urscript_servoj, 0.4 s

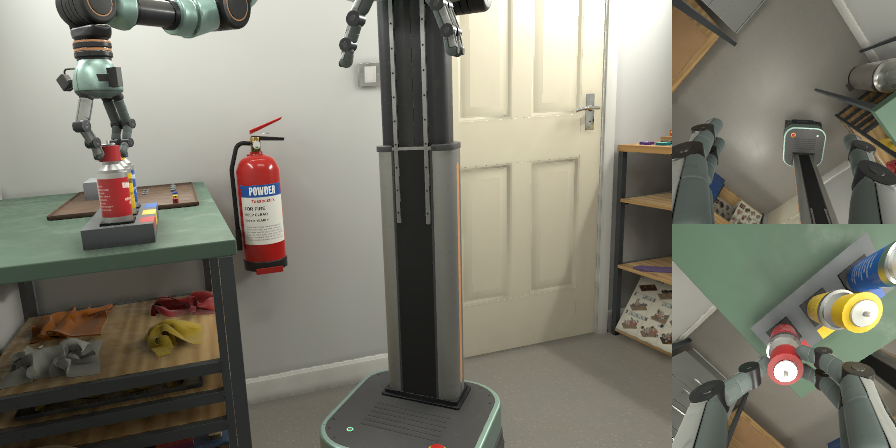R joints 46 5 43 3 -89 167, 639 -287 1024, -1 0 -100, -99 -16 1, 27, tips 0 -22 145, 12 21 146, -12 22 146. L joints 39 -1 77 -1 -115 90, 596 233 1135, 0 0 -100, 0 -100 0, 126, tips 0 75 145, 12 -74 147, -12 -74 147. Torso joints 945. Base. Camera 1282 506 1058, -86 -48 -20, -47 88 -6
servoj([0.8071, 0.0847, 0.7473, 0.0567, -1.5579, 2.9142]) # right
rq_move(201) # right
set_thumb([0.000, -0.022, 0.145]) # right
set_index([0.012, 0.021, 0.146]) # right
set_middle([-0.012, 0.022, 0.146]) # right
servoj([0.6757, -0.0101, 1.3379, -0.0089, -2.0121, 1.5728]) # left
rq_move(0) # left
set_thumb([0.000, 0.075, 0.145]) # left
set_index([0.012, -0.074, 0.147]) # left
set_middle([-0.012, -0.074, 0.147]) # left
set_torso([0.945])
set_base([0.000, 0.000, 0.0000])

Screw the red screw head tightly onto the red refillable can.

servoj([0.8072, 0.0844, 0.7501, 0.0566, -1.5601, 2.9146]) # right
rq_move(231) # right
set_thumb([0.000, -0.003, 0.138]) # right
set_index([0.012, 0.007, 0.141]) # right
set_middle([-0.012, 0.008, 0.142]) # right
servoj([0.6751, -0.0099, 1.3387, -0.0087, -2.0122, 1.5728]) # left
set_base([0.000, 0.000, -0.0004])
